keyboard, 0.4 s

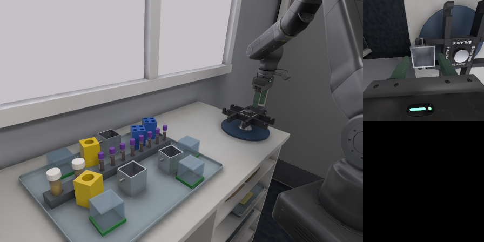R 376 338 982, -1 100 0, -64 0 -77, 65. Base. Camera 1264, 3 42 91, 100 -8 0

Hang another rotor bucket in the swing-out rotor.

> a42 r23 s43 z3
